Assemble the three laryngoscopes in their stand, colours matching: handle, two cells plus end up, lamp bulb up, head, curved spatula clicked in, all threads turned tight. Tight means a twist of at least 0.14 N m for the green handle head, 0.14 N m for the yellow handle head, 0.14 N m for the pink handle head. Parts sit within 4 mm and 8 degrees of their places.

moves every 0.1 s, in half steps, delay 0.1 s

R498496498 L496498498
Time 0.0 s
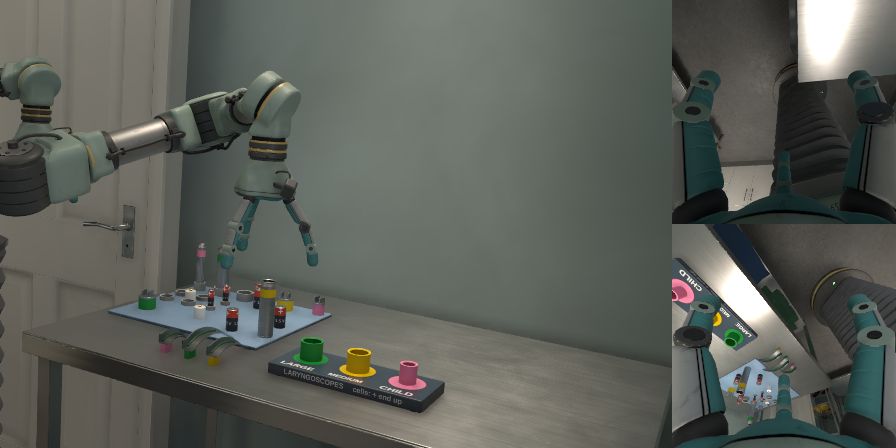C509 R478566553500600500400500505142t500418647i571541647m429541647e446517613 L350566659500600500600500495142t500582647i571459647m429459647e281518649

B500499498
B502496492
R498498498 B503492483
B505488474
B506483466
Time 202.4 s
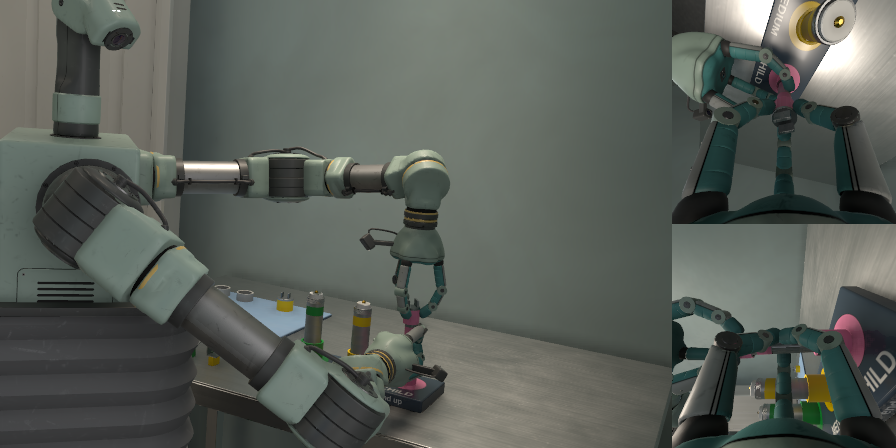C509 R547609586547500589456587523012t500489642i506497639m479512647e508594466 L544593588500600500464500593023t500520646i517490646m483491647e482542620

L498496500500652500500i491507495
L498498500500652500500i490507495m512506495
L498498500500652500500t500491497m512506494
L496498500500652500500t500490496i489508494m514507493
L496498500500652500500e502490494
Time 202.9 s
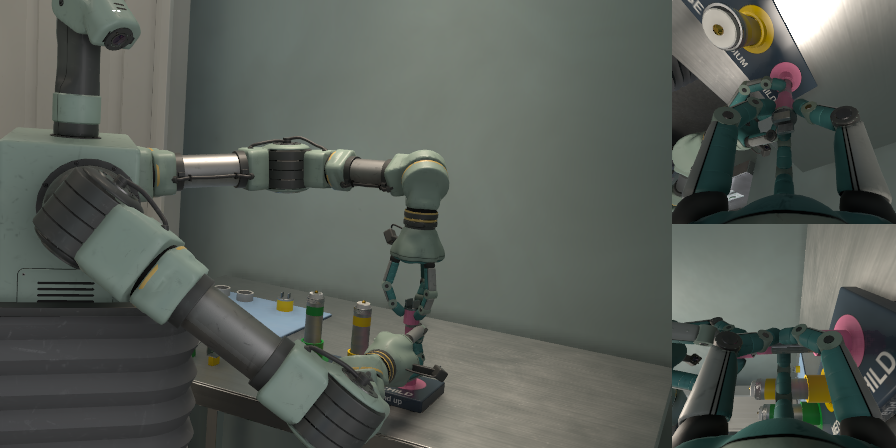C509 R547609586547500588456587523012t500489642i506497639m479512647e508594466 L544593588500600500560500580023t500520646i517490646m483491647e481537621

L496498500500652500500i488508494
L496498500500652500500
L496498500500652500500m514508493
L496498500500654500500
L496496498500654500500
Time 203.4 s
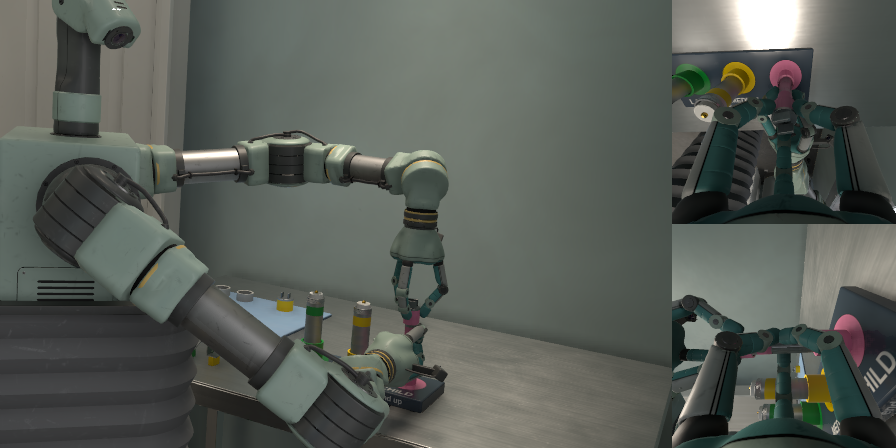C509 R547609586547500588456587523012t500489642i506497639m479512647e508594466 L544594588501600500600499490023t500520646i517490646m483490647e481534621

L498496498500652500500
L496498500500652500500
L496498500500652500500t500492497i491507495m512506494
L496498500500652500500t500493497i492507496m511505495
L496498500500652500500
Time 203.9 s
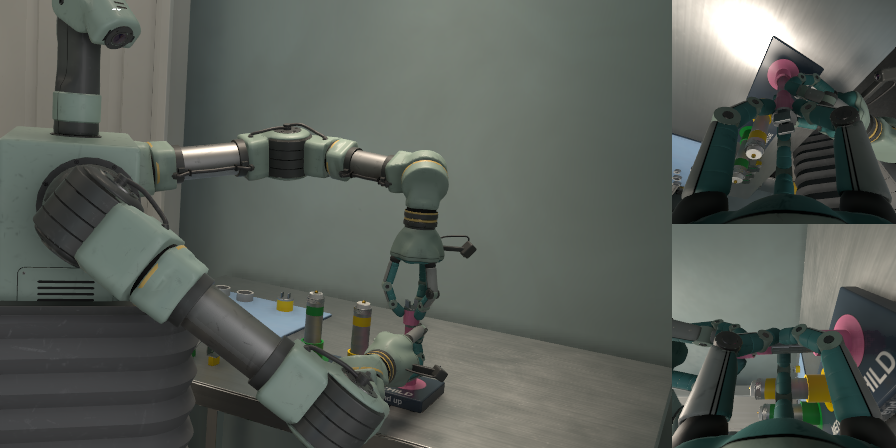C509 R547609586547500588456586523012t500489642i506497639m479512647e508594466 L544594588500600500543500410023t500520646i517490646m483490647e481530620

L496496500500652500500i492506496m510506495
L498498500500654500500
Rm537478472 L498498500500654500500m511505495
L496498500502654500500t500492497i493509495m513504494
L496496500502652500500i492508496e503498490
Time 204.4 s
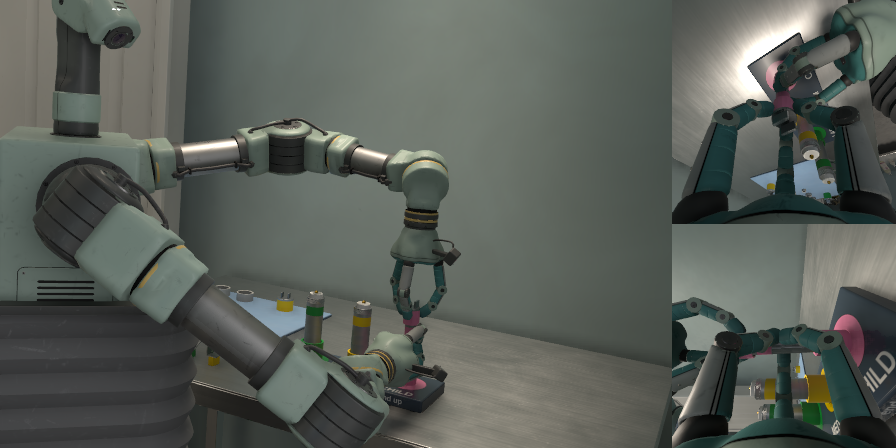C509 R547609586547500588456587523012t500489642i506497639m479512647e508594466 L544594588500600500446500416023t500520646i515487646m482494646e481528619

L496496498500620500500t500496498i497506498m505499498
L496494498500576500500t500500499i502503500m498498501
Lt500501499i503502500m496497501
Lt500503500i504501500m496496501
Lt500504500i504500500m496497500
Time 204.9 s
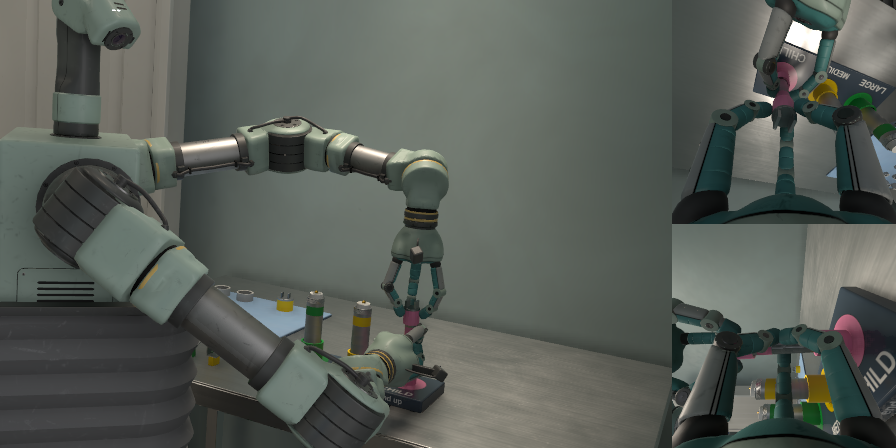C509 R547609586547500588456586523011t500489642i506498639m479512647e508594466 L544593588500600500407500464027t500522646i516485646m480493647e481527619

L496498500500502500500
L498498500t500501500i503500500m498497500
Lt500501500i503501500
Lm500497500
Rt500515490i483494487m534480476 Li502501501
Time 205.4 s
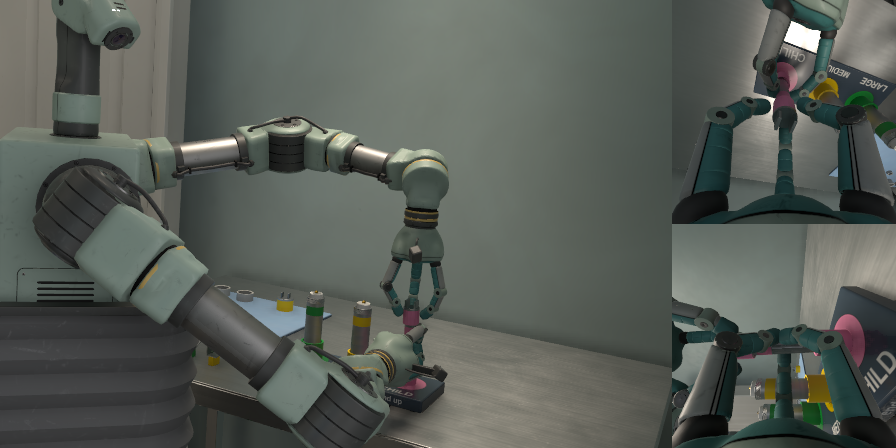C509 R547609586547500588456586523011t500489642i506498639m479512647e508594466 L544593588500600500406500465035t500526646i521486646m477488647e481527619

Rt500507496i492498495m517490492 L496476500
R496498496t500499500i501500500m500500501 L496444500i501501500
Rt500499500i501501500m499501500 L489416517500490500500
R494496496t500498500i502502500m498501499 L475402542500476500500t500502501i502499500m499499500
R494496496t500497500i503502500m498502499 L459424577500460500500t500507500i506497500m495496500
R494494496t500488502i513509504m494504499 L445460607500452500500t500506500
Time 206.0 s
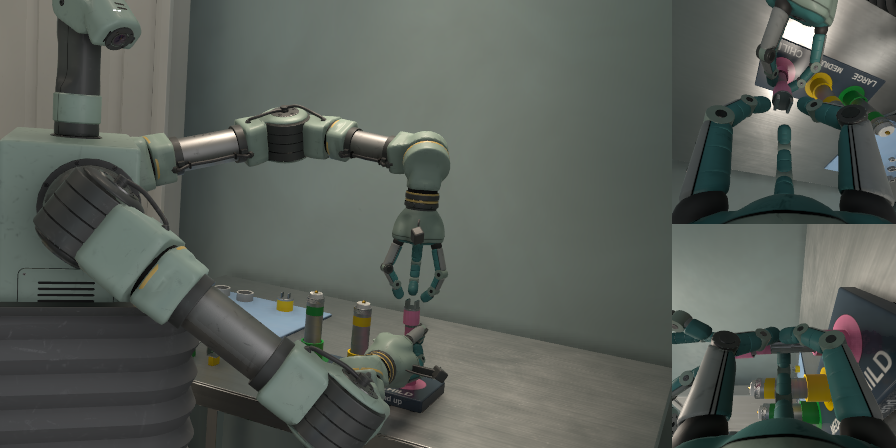C509 R547609585547500588456587523016t500487643i507499639m476514648e508594465 L543583590500600500408500461036t500526646i522487646m477487647e479520619

R491496489t500483503i516513506m493504499 L435498626500448500500
R487496481i515513506m497502500 L431522636500448500500m498499500
R480498469t500493502i510509504m500499500 L431532636500448500500
R471496454t500497501i506505502m502499500 L431536636500448500500
R466496442i503503501 L431536634500448500500
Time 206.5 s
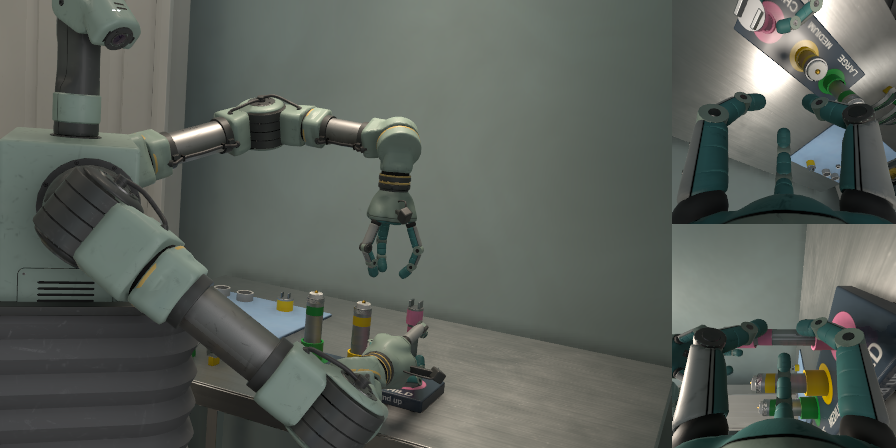C509 R545609583547500588456587523045t500470646i524513646m471517647e507594462 L532581613500600500426500433048t500532646i528484647m472484647e466519638

R462494435t500498500i503503500m499500500 L431536634500448500500
R457496453t500493500i507505500m494503500 L431536634500448500500
R447498480t500493500 L431538634500448500500
R435498510 L431538634500448500500
R426498527 L431538636500448502500
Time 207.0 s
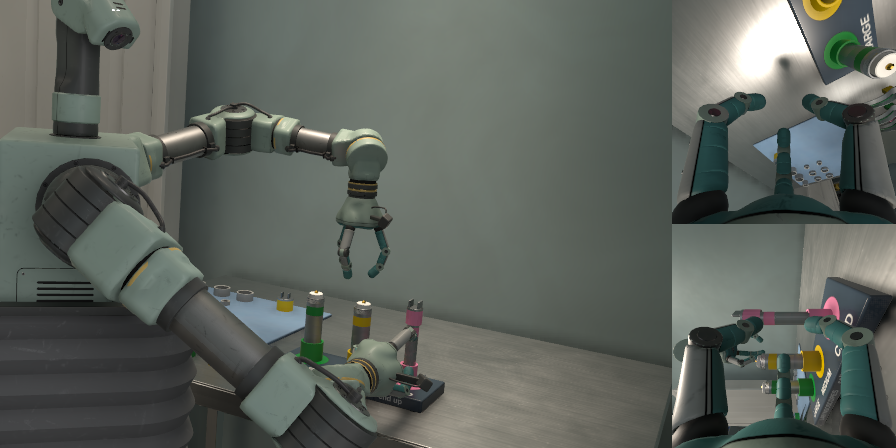C509 R537609573547500588456587523059t500462646i533519647m467519647e504595453 L518590642500600500457500410048t500532646i528484647m472484647e446525656

R420498533e496522534 L431538636502450502500
R417498535e493524538 L431536636502448500500
R420498533e491524538 L431536634502448500500
R426498529e489526537 L433534632502448500500
R444498522e490522529 L431536632500448500500
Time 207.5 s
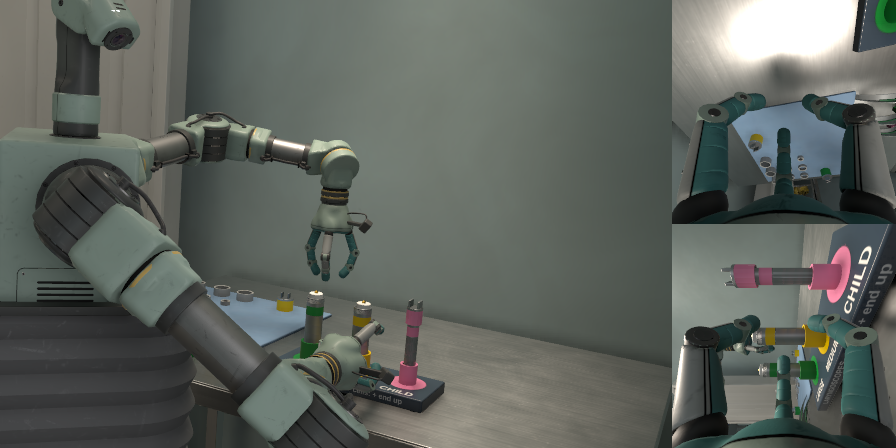C509 R522609580547500588456587523062t500461646i534519647m466519647e502599459 L505597669500600500490500400048t500532646i528484647m472484647e433531664

R465498512e495514518 L433536632500448500500
Re499504508 L431536634500448500500
L433536634502448500500
L433536630502450500500
L435540624502450500500
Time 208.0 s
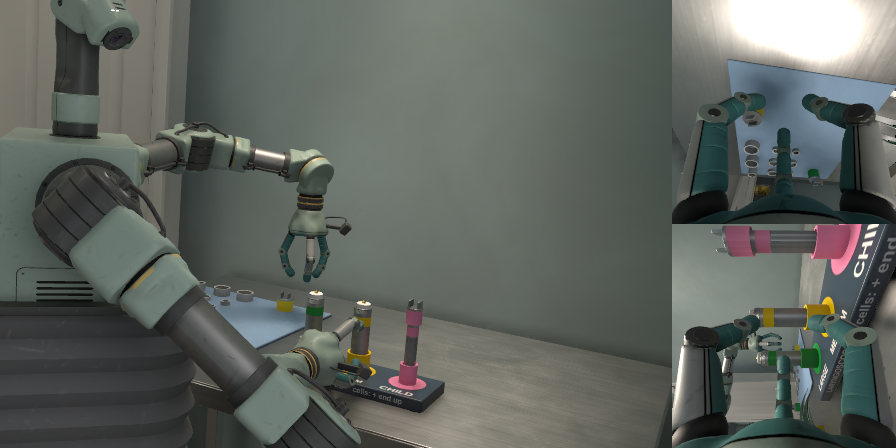C509 R516610582547501588456587523062t500461646i534519647m466519647e502601461 L493605693500600499522499402048t500532646i528484647m472484647e427536667

L447546599502460500500
L464552564502472500500
L480544533502484500500
hold
hold
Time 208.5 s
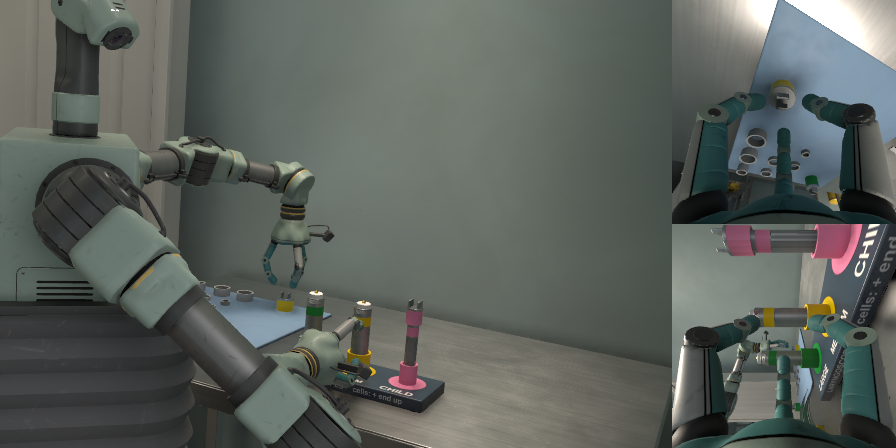C509 R516609582547500588456587523062t500461646i534519647m466519647e502601461 L483614711500600499546500411048t500532646i528484647m472484647e430543667

hold
hold
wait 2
L498496494
L499496490
hold
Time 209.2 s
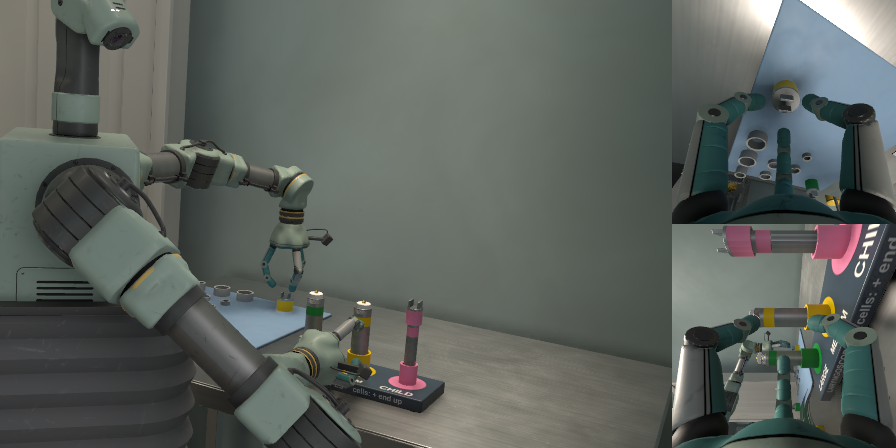C509 R516609582547500588456587523062t500461646i534519647m466519647e502601461 L483616712500600500547500412048t500532646i528484647m472484647e430544666

hold
hold
hold
L498512496
L498528496500500498500
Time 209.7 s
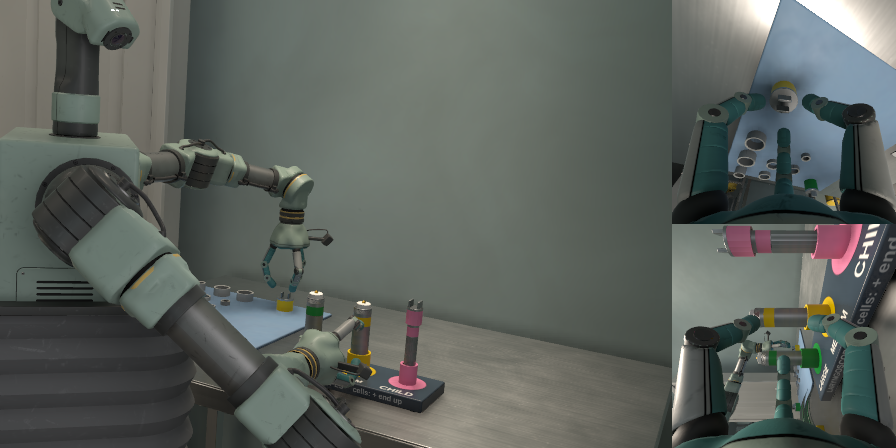C509 R516609582547500588456587523062t500461646i534519647m466519647e502601461 L483616711500600500547500412048t500532646i528484647m472484647e430544667

L498540496
L498542496
L498536496
L498528496t500497500i496502500m504502500
L498518496t500496500m504503500
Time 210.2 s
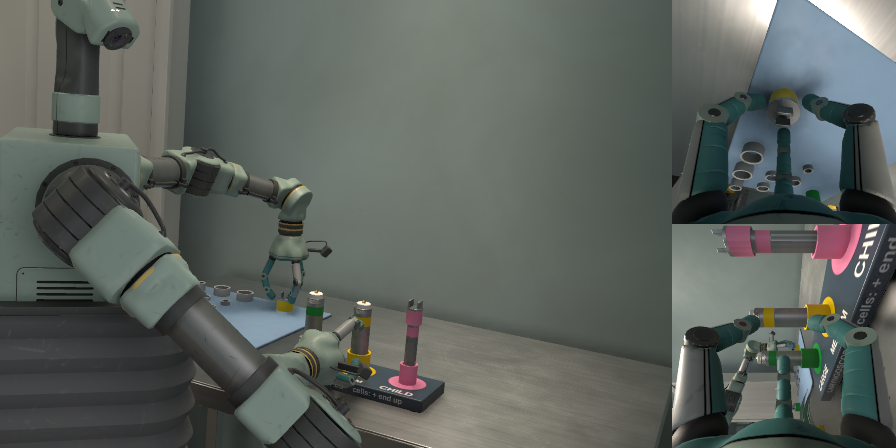C509 R516609582547500588456587523062t500461646i534519647m466519647e502601461 L484624711500600500547500412048t500532646i528484647m472484647e431548666

L496510496t500496500i496502500m504503500
Lt500496500i496502500m504503500
Lt500496500i496502500m505503500
Lt500496500i499501500m501500500
Lt500499500i497502499m503502499
Lt500496498i492504497m508504496
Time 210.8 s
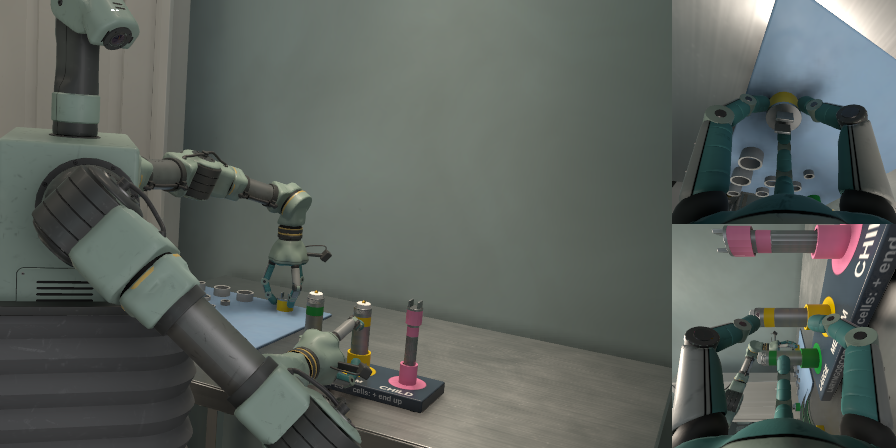C509 R516609582547500588456587523062t500461646i534519647m466519647e502601461 L483626711500600500547500412037t500526647i523487647m477487647e431549666

Lt500492497i487507495m513507495
R500498500 L498494496500498500500t500491496i487507494m514508494
R509496515 L498476494500496500500
R520496529502500500500 L499456492500490500500m513507495
R527496544 L504444476500478500500
R531496550 L509444460500466500500
R529498552 L516450443500456500500t500493498i490505496m511505496
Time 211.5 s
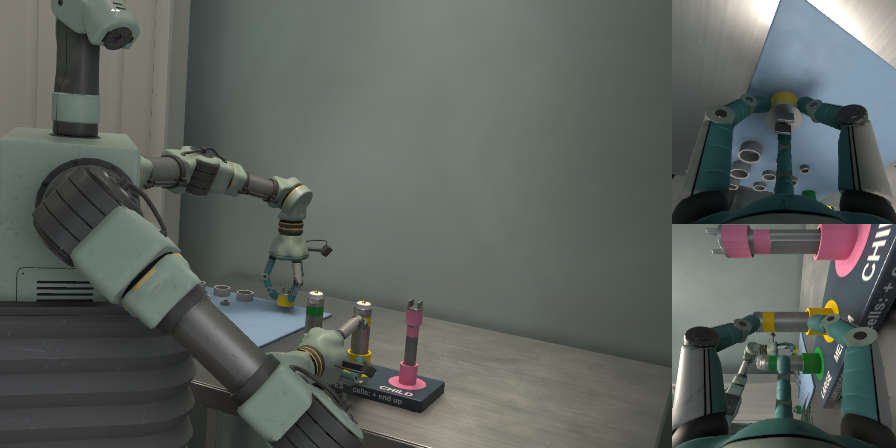C509 R519609586547500589456587523062t500461646i534519647m466519647e502601465 L484621711500600500551500414035t500525646i522487646m477488646e430547666

R529496550 L519456433500450500500t500495498i492504497m509504496
R523496544 L521464427500448500500
R520496535t500504500i496498500m504498500 L523468425500448500500t500494498m509504497
Rt500511500i490494500m511494500 L523470425500448500500
R505498510t500511500i490494500m511494500 L523470423500448500500
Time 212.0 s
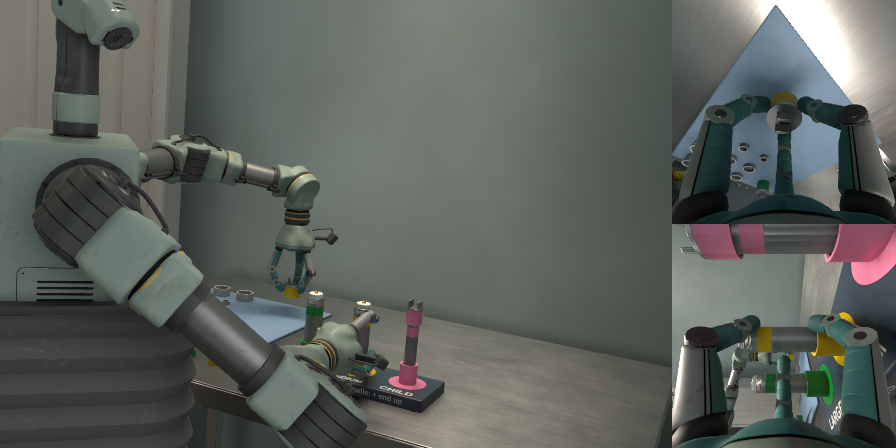C509 R524609596546500589456586524061t500462646i533519647m467519647e504600474 L488614699500600500575500434036t500526646i523487646m477488646e425541668

Rt500511500i490494500m510494500 L523470425500448500500
Rt500505498i492495497m509495496 L523470425500448500500
Rt500515493i480489489m524486487 L523470425500446500500
Rt500524487i470484480m535479476 L523472425500446500500
Rt500524487i472488482m536479475 L523472425500446500500
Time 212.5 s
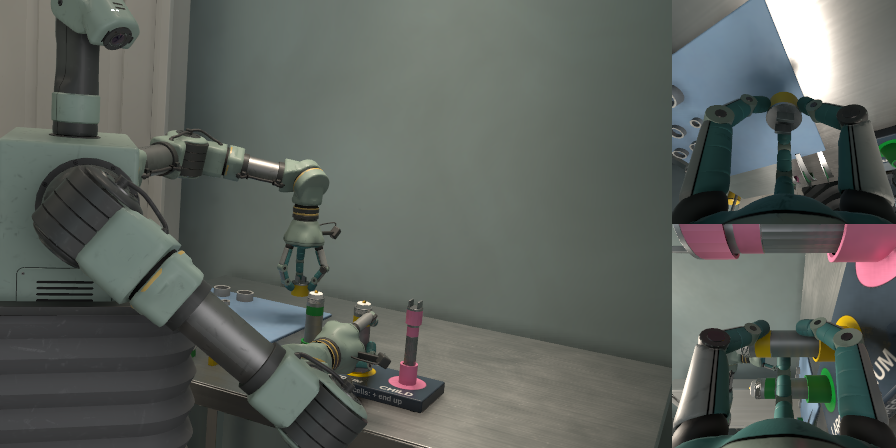C509 R525609597547500589456586524034t500475645i519507643m474515647e504600476 L493608684500600500595500468036t500526646i522487646m477487647e425538668

Rt500523488i476496488m540476471 L523472425500448500500
Rt500518491i483505495m539476474 L523472425500448500500
Rt500517492i484507496m538474474 L523470425500448500500
Ri484509496 L521470425498448500500
Rt499515492i483510495m538473473 L523472425500448500500
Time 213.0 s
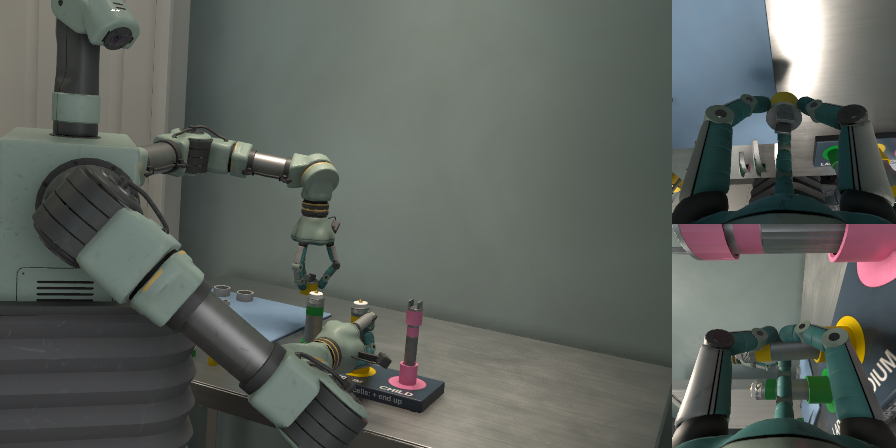C509 R525609598547500589455586524024t500483642i510498639m473517647e504600476 L498604671500600501600500499036t500526646i522487646m477487647e427537667

L523472425500448500500
Rt499514493i484513495m537472473 L523472425500448500500
Rt499513493i485515496 L523472425500448500500
Rt499512494i486516497m536472474 L523470425500446500500
Rt499511494i486517497m536471474 L523472425500446500500
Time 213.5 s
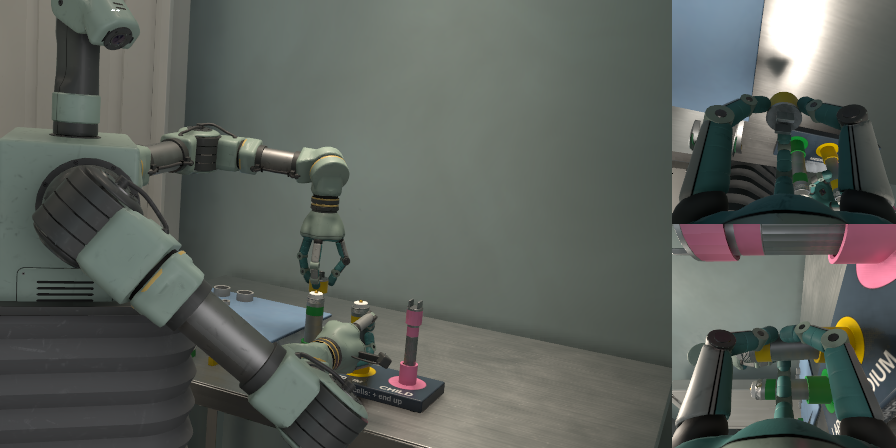C509 R525609597547500588456586524023t500484642i510498639m472517647e504600476 L503599657500600501594500534036t500526646i522487646m477487647e432536665

Rt499511494i486518497 L523472425500446500500
L521472425500448500500
Rt499511495m536471473 L521472427500448500500
Rt499511494m537470472 L521472425500448500500
Rt499512494i486517497 L523472427500448500500
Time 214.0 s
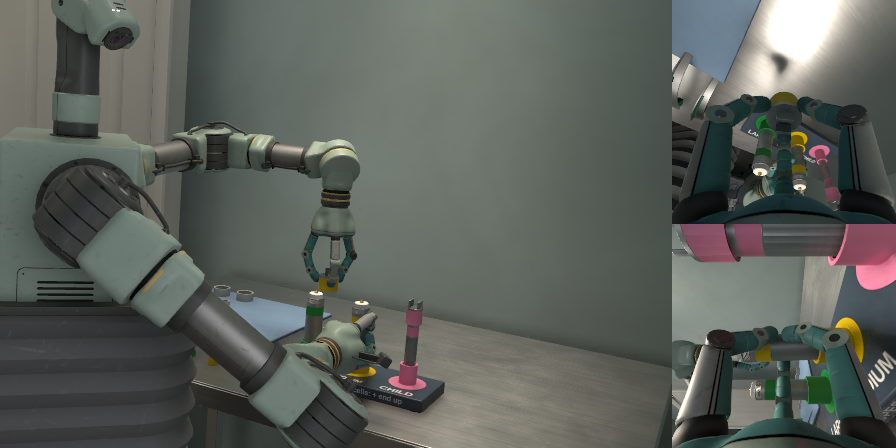C509 R525609597547500588456587524024t500484642i510500640m471516647e504600476 L508594643500600501576500565036t500526646i522487646m477487647e440534662

Rt498512494m537470471 L523472425500448500500
Rt498512494 L523472425500448500500
Rt498512494i487517498 L523472425500448500500
Rt498512494i488517498 L523472425500448500500
Rt498512494m537471472 L523472425500448500500
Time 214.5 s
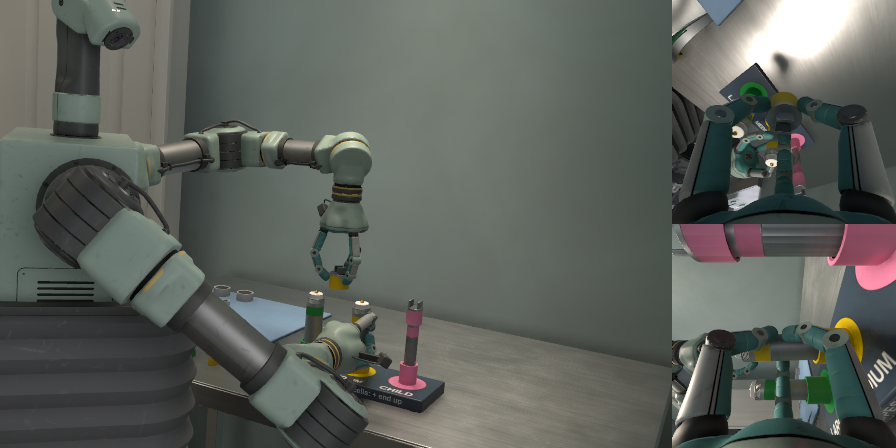C509 R525609597547500588456587524024t500483642i511500640m471515647e504600476 L513589629499600501549500587036t500526646i522487646m477487647e448533657

Rt498512494i488517498 L521472427500448500500
Rt498511495m536471473 L521472427500448500500
Rt498511495i488516498m536472473 L521472427500448500500
Rt498511495 L523472425500448500500
Rt498510495i489515498m535473475 L523474425500446500500
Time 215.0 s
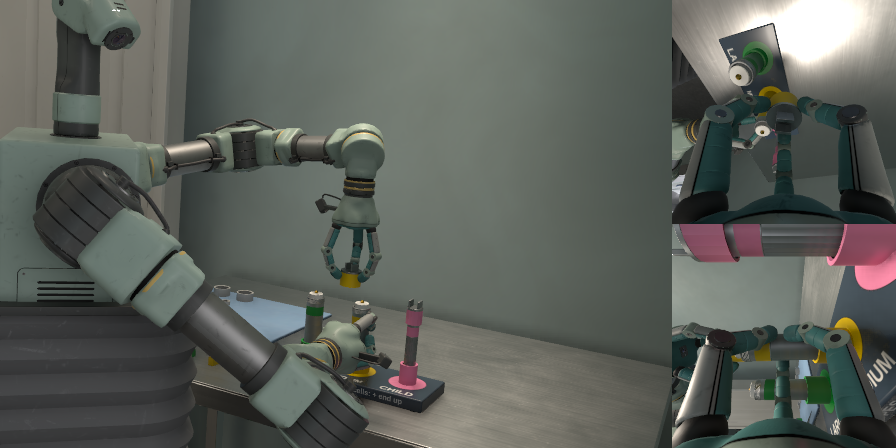C509 R525609597547500588456587523025t500483643i511502641m471515647e504600476 L518585615499600501516500599036t500526646i522487646m477487647e457532650

Rt498510495 L523478425500446500500
Rt498510495 L521486427500450500500
Rt498510495m535474476 L516506445500460500500
Rt498510495m535474475 L509522462500472500500
Rt498510495i488514497 L503524482500484498500
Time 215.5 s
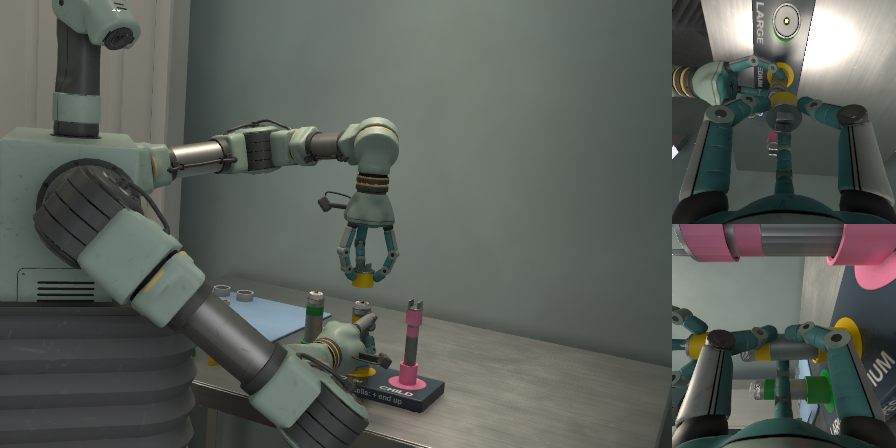C509 R525609597547500588456587523026t500483643i512503642m471515647e504600476 L523582602499600500482499598036t500526646i522487646m477487647e466532642

Rt498510495
Rt498510495i487514497m536473474
Rt498511495
Rt498511494m537473473
Rt498511495
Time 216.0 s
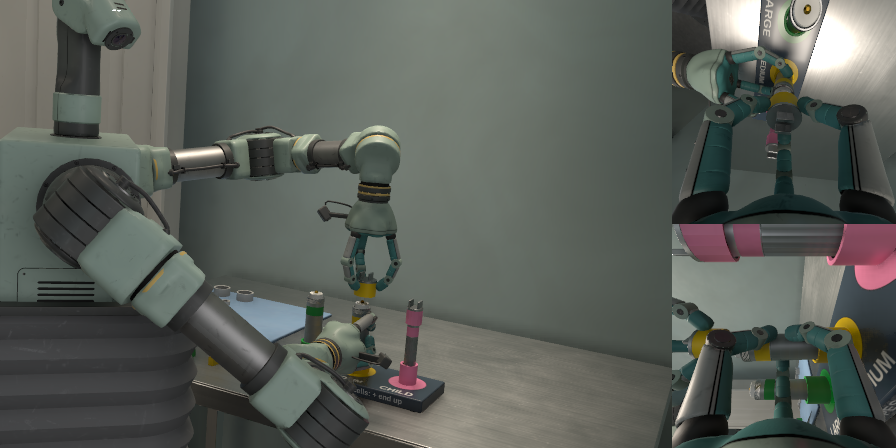C509 R525609597547500588456587523026t500483643i512503642m471515647e504600476 L523585600500600500475500597036t500526646i522487646m477487647e467534641

Rt498511495
Rt498511495
Rt498511495 L496498500
Rt498510495m536474474 L496498502
Rt498510495
Rt498510495m536474475
Rt498510495i488514497
Rt498510495
Rt498510495m535474475
Rt498510495
Rt498510495i487514497m536474474 L496500498
Rt498510495 L492506495500504498500
Rt498510495m537474474 L490512495
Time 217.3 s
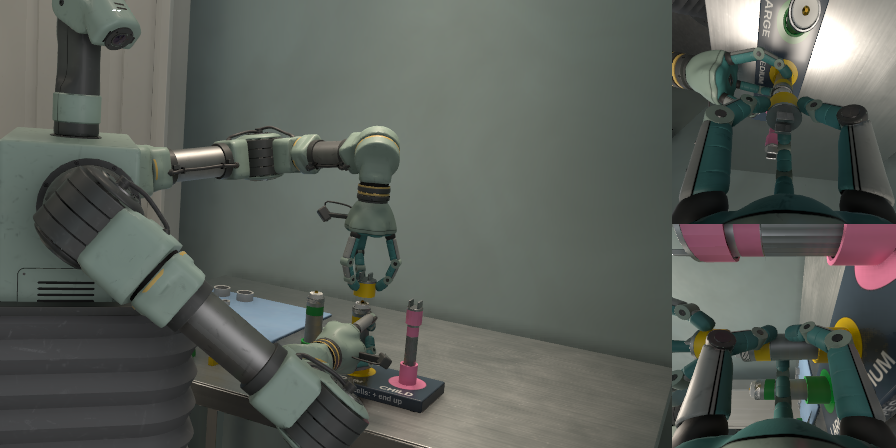C509 R525609597547500588456587523026t500483643i512503642m471515647e504600476 L523585600500600500475500597036t500526646i522487646m477487647e467535641

Rt498510495 L492516495
Rt498510495 L494520498
Rt498510495 L496524498
Rt498510495 L496524500
Rt498510495 L498524500
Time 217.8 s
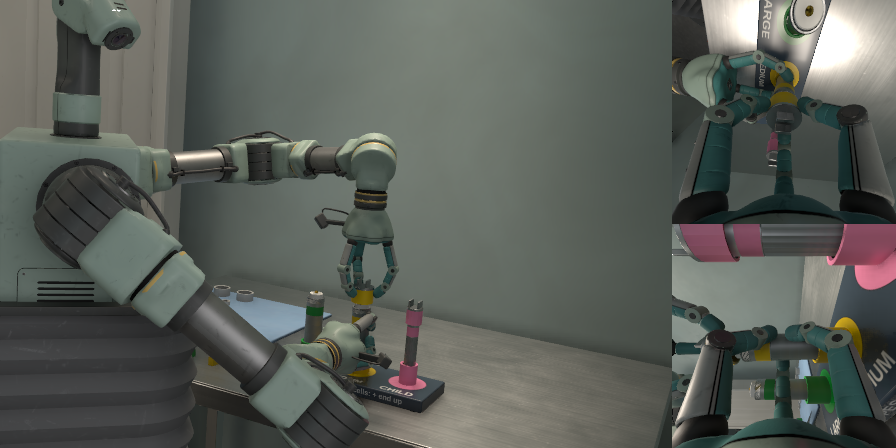C509 R525609597547500588456587524026t500483643i512503642m471515647e504600476 L522589600500600500477500597036t500526646i522487646m477487647e466537642

Rt498510495 L498518500
Rt498510495 L498510498
Rt498510495
Rt498510495i487513497
Rt498510495
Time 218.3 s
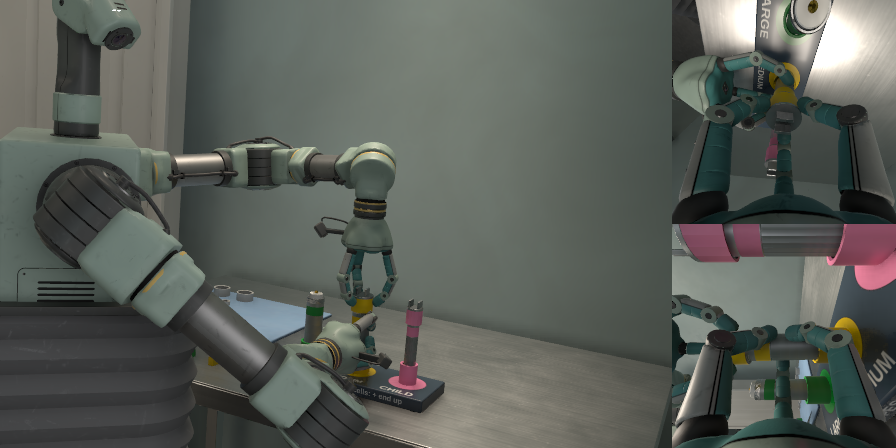C509 R525609597547500588456587524026t500483643i512503642m471515647e504600476 L522592600500600500477500597036t500526646i523487646m477487647e466540642

Rt498510495
Rt498510495
Rt498510495 L496498498500524500500
Rt498510495m536475474 L496498498500568500500
Rt498510495 L496498498500610500500i491504497m510505496
Rt498510495 L498500500502634500500
Rt498510495m537474474 L498500500502644500500
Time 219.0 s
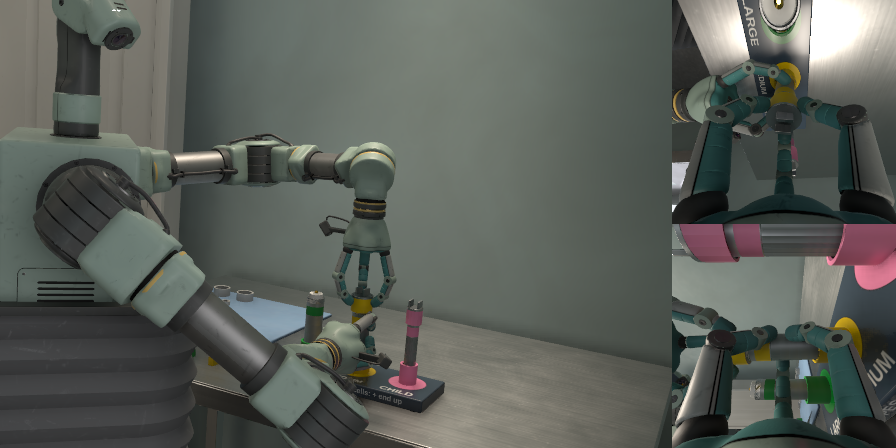C509 R525609597547500588456587524026t500483643i512503642m471515647e504600476 L522592600501600500512500599036t500526646i522487646m477488646e466538642

Rt498510495i486513497 L498498498502648500500t500493498i491505496m511504496
Rt498510495 L496498498502650500500i490506496m512505496
Rt498510495 L496498498502650500500t500492497i489507495m513505495
Rt498509495m537475474 L496500500502650500500t500491497i488507495m513506495
Rt498509496i487513497m536475475 L496498500502650500500
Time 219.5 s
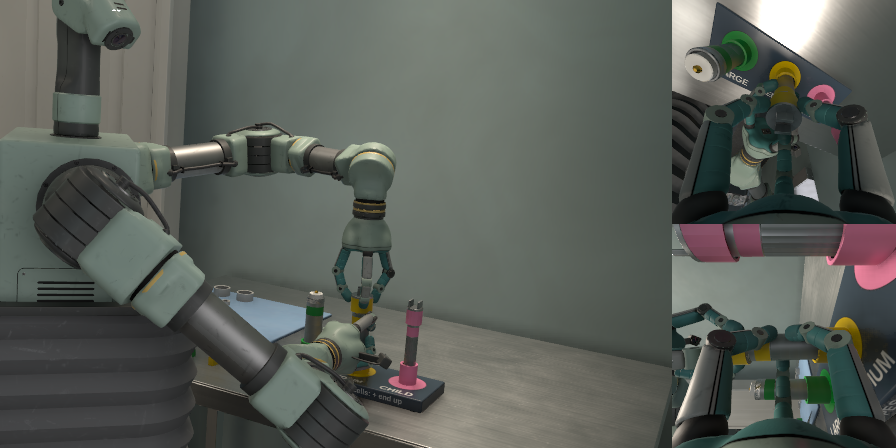C509 R525609597547500588456587524026t500483643i512503642m471515647e504600476 L522593600501600501590499544035t500525646i522487646m477488646e466532642

Rt498509496 L496498500500650502500
Rt498509496 L498498498502650500500
Rt498509496 L498500498502650500500
Rt498509496 L498498498502650500500
Rt498509496 L496498500502650500500
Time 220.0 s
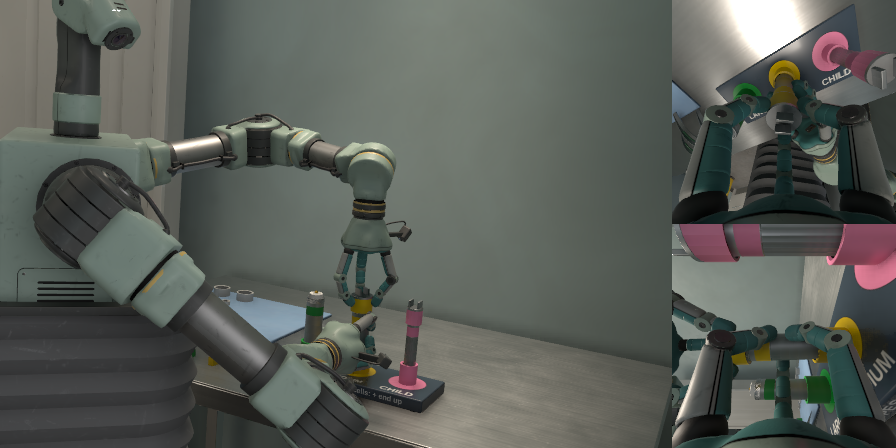C509 R525609597547500588456587524026t500483643i512503642m471515647e504600476 L522593600502600501585499448035t500525646i522487646m477488646e465527641

Rt498509496i488513497m535476476 L496498500502650500500
Rt498509496 L496498500500650500500
Rt498508496 L498500500502650500500
Rt498508496 L498498500502650502500
Rt498509496i487513497 L498498500502650500500
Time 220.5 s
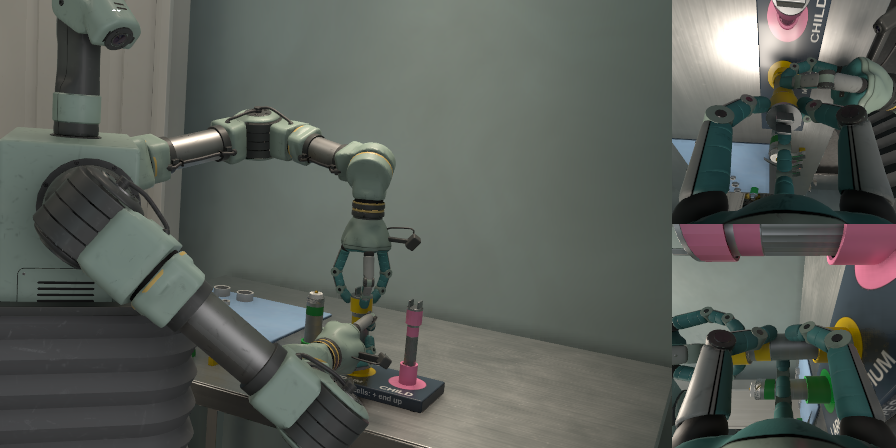C509 R525609597547500588456587524026t500483643i513503642m471515647e504600476 L522593600502600500491500400035t500525646i522487646m477488646e465523641

Rt498509496m536475475 L496498498502650500500
Rt498509496 L496500500502650500500
Rt498509496 L496498498502650500500
Rt498509496 L498498500502650500500
Rt498509496 L498498500502626500500t500496499i494503498m507503498
